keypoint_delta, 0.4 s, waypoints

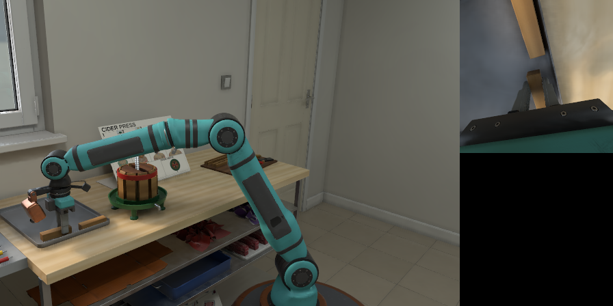R -537 644 1229, 0 100 0, 70 0 -72, 25. Base. Camera 671, 1 28 96, 100 -4 0

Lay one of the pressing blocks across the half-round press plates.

R500486501517501482483501517 B500500500
